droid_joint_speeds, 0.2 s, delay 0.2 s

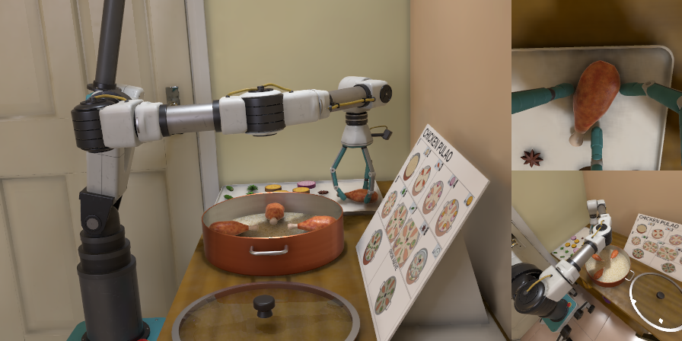R joints 106 5 -93 49 -87 89 -15, 718 61 26, 0 0 -100, -53 -85 0, 64, tips 0 -39 200, 33 19 200, -33 19 200. Torso joints 174. Base. Camera 564 -1601 549, -7 96 -25, 100 6 -7

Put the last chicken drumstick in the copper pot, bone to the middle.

[0.00, 0.00, 0.00, 0.00, 0.00, 0.00, 0.00, 0.69, 0.000, 0.010, 0.000, -0.005, -0.005, 0.000, 0.010, -0.005, 0.000, 0.000, 0.000, 0.000, 0.00]
